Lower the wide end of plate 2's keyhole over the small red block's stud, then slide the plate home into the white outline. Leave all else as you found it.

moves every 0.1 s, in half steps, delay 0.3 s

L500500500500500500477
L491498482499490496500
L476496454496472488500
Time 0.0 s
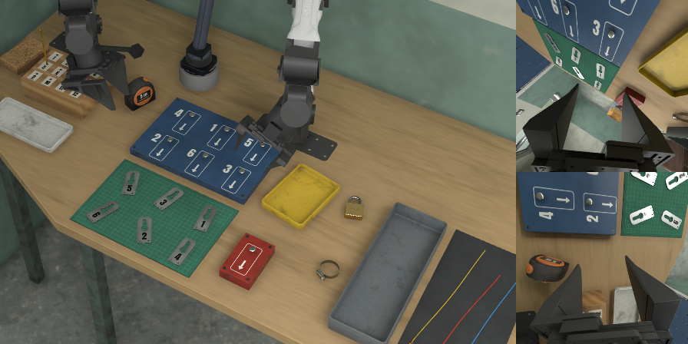C548 R435839603522592469476474406075 L507836557445579472580539454075

L450498430494458481500
L418502411491446476500
L391506397489438471500
L370510392488432468500
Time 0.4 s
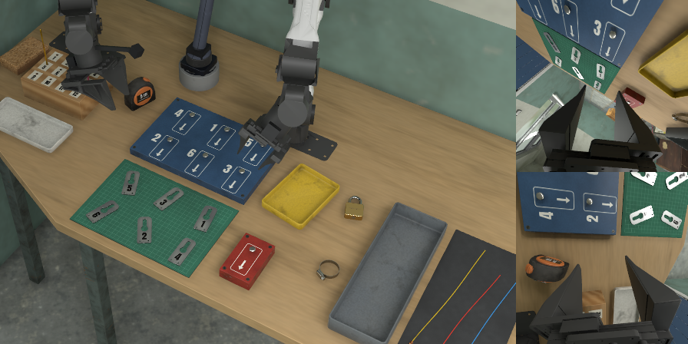C548 R435839603522592469476474406075 L505836557448581472582537456052

L358522397488430462500
L355532406491432457500
L358542416494436456500
L364548422493440458500
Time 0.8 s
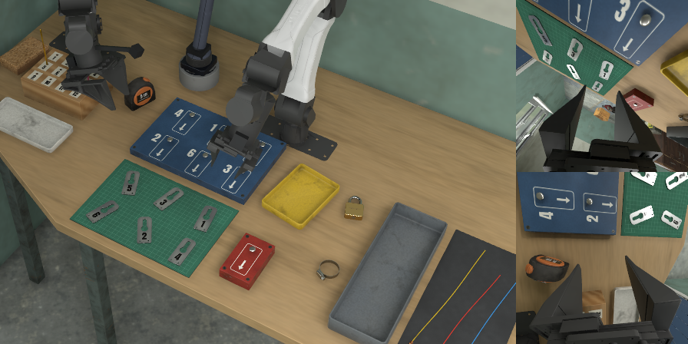C548 R435839603522592469476474406075 L492839550463587467591526467052

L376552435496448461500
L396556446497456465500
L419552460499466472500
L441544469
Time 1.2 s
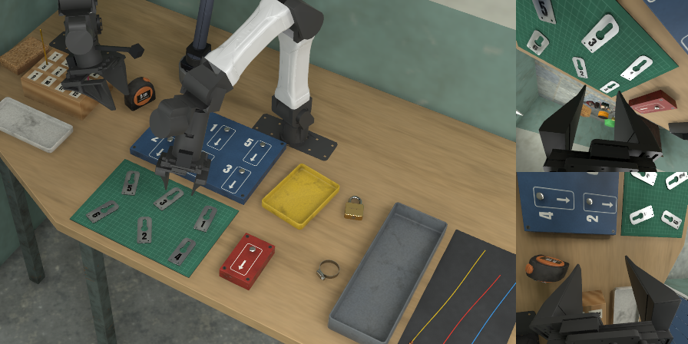C548 R435839603522592469476474406075 L467845538489591460599508489052

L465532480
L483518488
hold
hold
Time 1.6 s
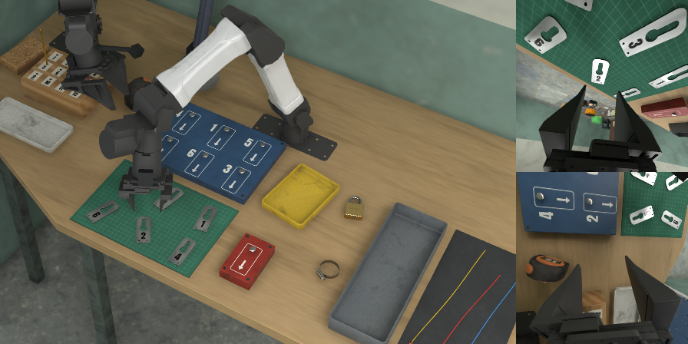C548 R435839603522592469476474406075 L455851533501591459600499500052

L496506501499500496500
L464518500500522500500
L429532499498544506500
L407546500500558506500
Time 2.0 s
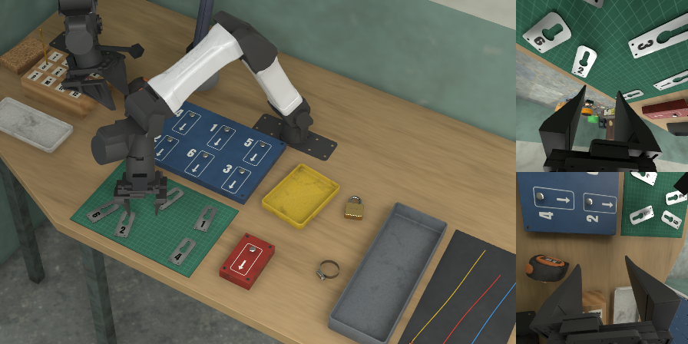C548 R435839603522592469476474406075 L454852532504591459600497503052

L398558501499560508500
L420564506502548505500
L453564509504532501500
L476552509504518499500
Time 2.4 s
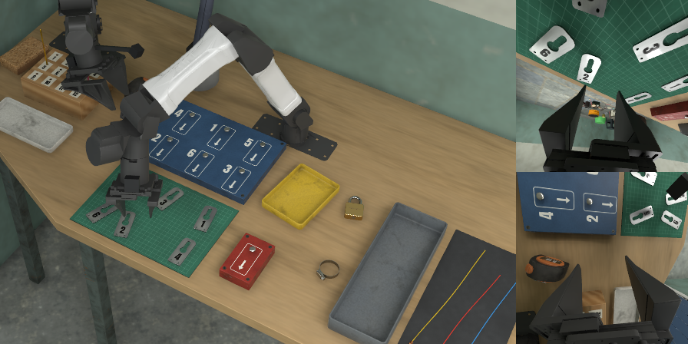C548 R435839603522592469476474406075 L448856533498592460599497488052

L490540505
L496532505
hold
hold
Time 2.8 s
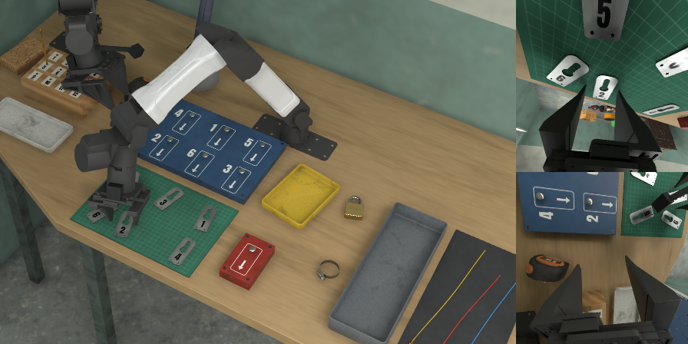C548 R435839603522592469476474406075 L443861533493592461597497476052

L502528507503504497460
L502528507503502497460
L499528508503502497460
L497528509504502499471
hold
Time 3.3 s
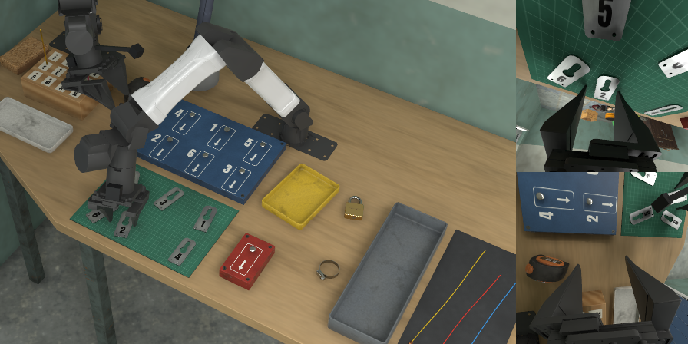C548 R435839603522592469476474406075 L443861533493592461597496475029

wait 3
L504480501503504503500
L517438493501508504500
L546418488503516503500
L577404484503524503500
L609394465499530508500
L637404452494536511500
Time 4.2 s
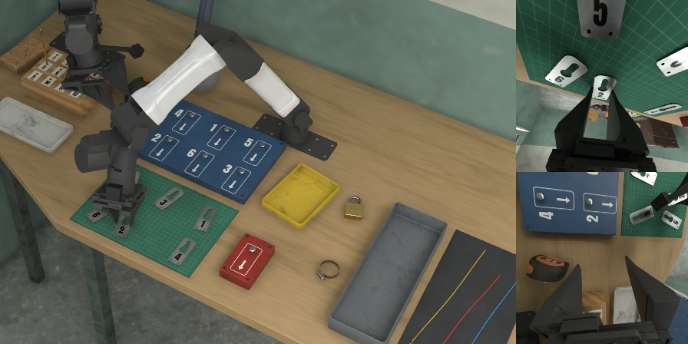C548 R435839603522592469476474406075 L444861533493592461597496475029

L664432446496540507500
L674460443494544506500
L674480441494546506500
L672490442494546506500
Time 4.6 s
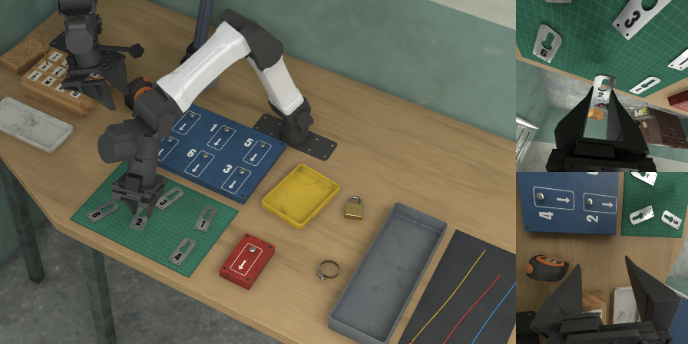C548 R435839603522592469476474406075 L460848527487591462594499466029

L662496445491542508500
L649504447491538508500
L629522455496532507500
L611538466501526504500
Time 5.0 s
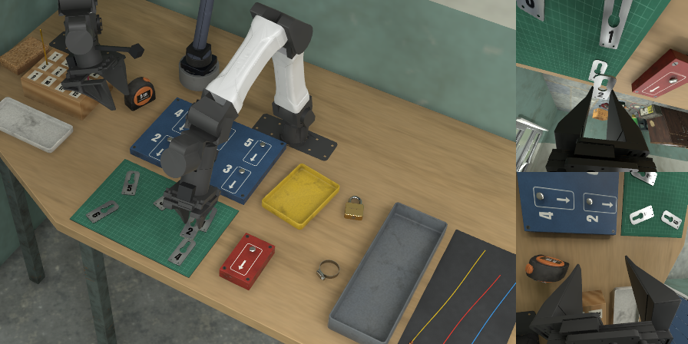C548 R435839603522592469476474406075 L486847520483592464590499456029

L584540476503518503500
L558534484503512503500
L533530490
hold
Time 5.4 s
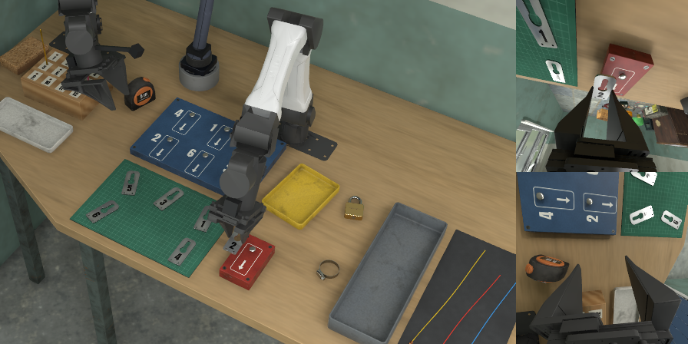C548 R435839603522592469476474406075 L505850514480592465587500450029

hold
hold
L496504499496504505500
L494496500492504506500
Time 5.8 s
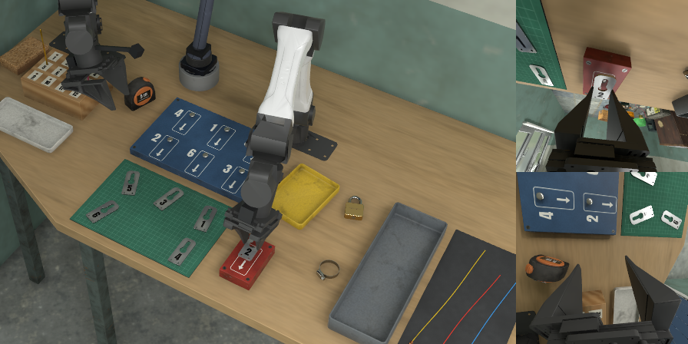C548 R435839603522592469476474406075 L510852513479592467585501448029

L495498502
L495502502
L495512502495504502500
L496522499497504501500
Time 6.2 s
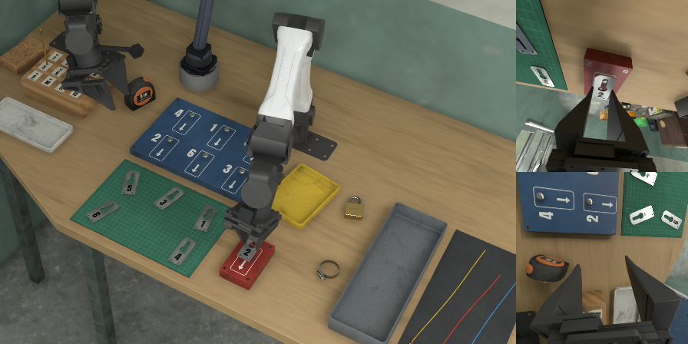C548 R435839603522592469476474406075 L509853514478592467585501447029

L492516487497504503500
L492508474495504502500
L491506471494504504500
L490508473
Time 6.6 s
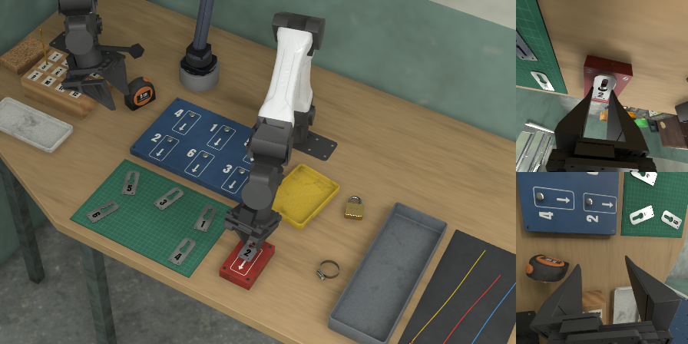C548 R435839603522592469476474406075 L509854514478592467585501447029

L492518487499502502500
L495524496501502503500
L496524499502502501500
hold
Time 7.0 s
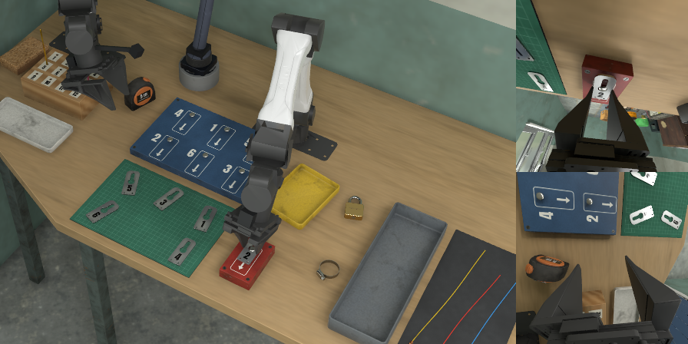C548 R435839603522592469476474406075 L509856513478592467585501447029

hold
L492512487498500499500
L488504475495496496500
L484504473496496494500
L484506473500496494500
L481506470
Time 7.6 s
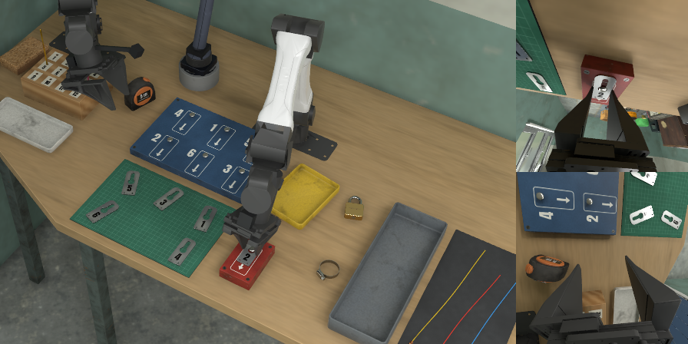C548 R435839603522592469476474406075 L509856513477592467584501446029

L480506472
L481506475
L484506480
L488506485
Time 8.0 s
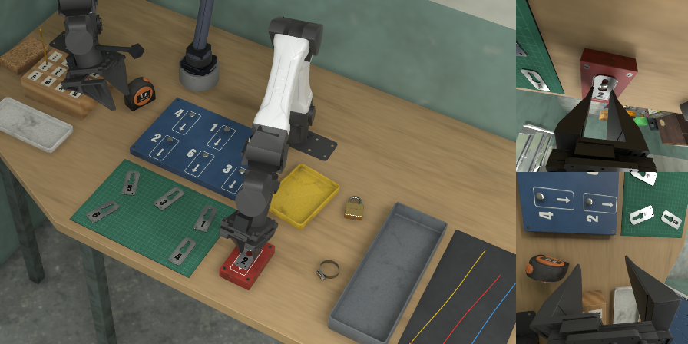C548 R435839603522592469476474406075 L507856510480592466585499447029

hold
hold
L489506488499500502518
hold
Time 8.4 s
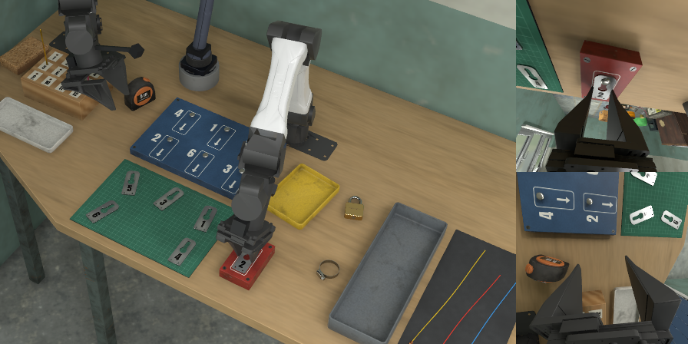C548 R435839603522592469476474406075 L507856509481592466585499447029

hold
L489506490
L492488497499500502500
L497454509500500500500
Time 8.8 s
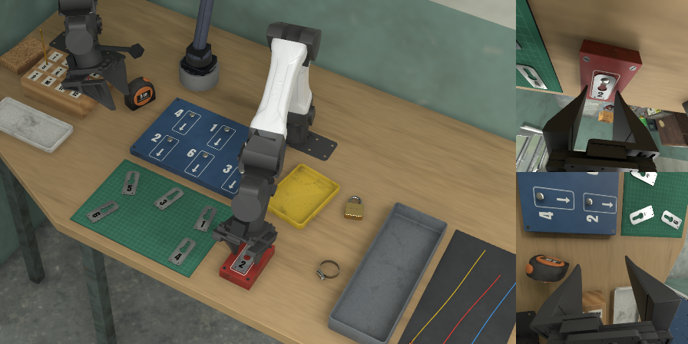C548 R435839603522592469476474406075 L507856508481592466585499447047

L506422521
L514392532501502503500
L521368543498502506500
L529362550
L529374552496502505500
L528398548496502505500
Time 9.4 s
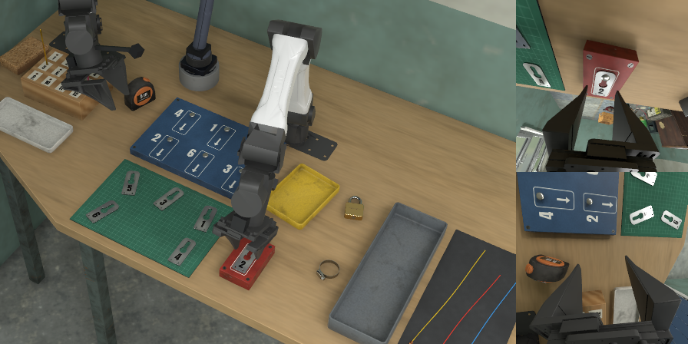C548 R435839603522592469476474406075 L507851510481593468585499448047

L521424539497502503500
hold
hold
hold
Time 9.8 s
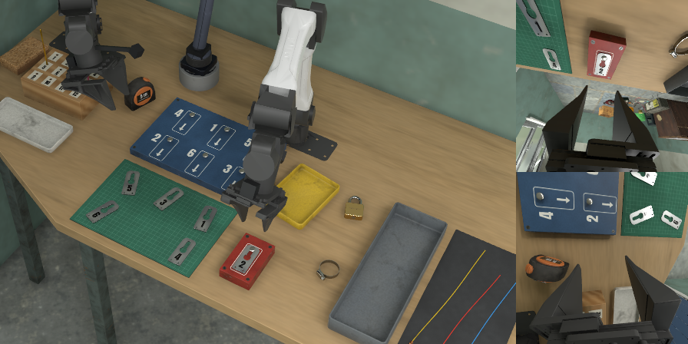C548 R435839603522592469476474406075 L511834515479591463585498448047

hold
hold
hold
hold
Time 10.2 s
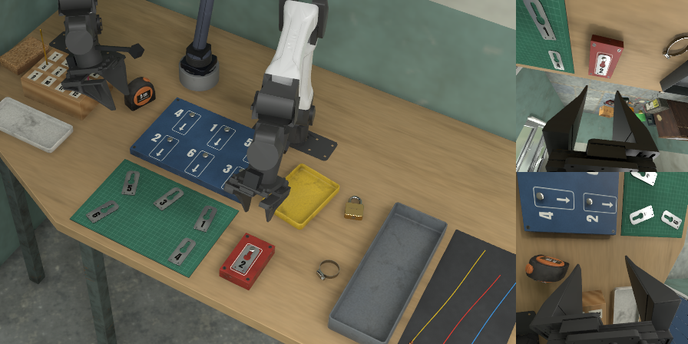C548 R435839603522592469476474406075 L512833517479591464585499448047

hold
hold
hold
hold
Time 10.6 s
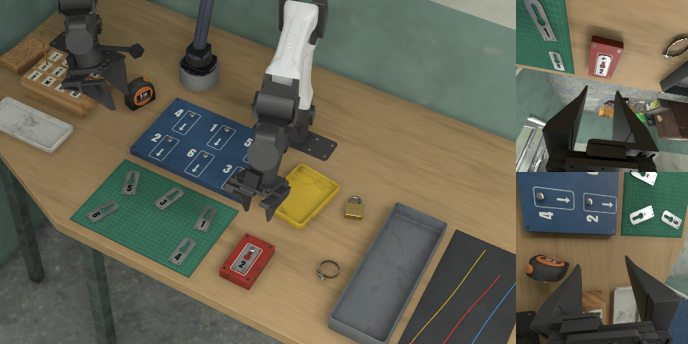C548 R435839603522592469476474406075 L512833518479591465585499448047

hold
hold
hold
hold
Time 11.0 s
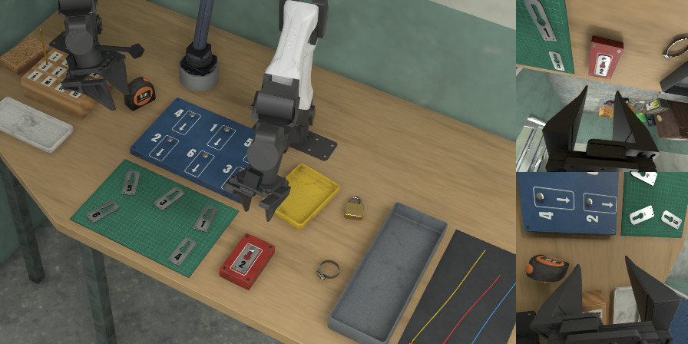C548 R435839603522592469476474406075 L512833518479591465585499448047

done
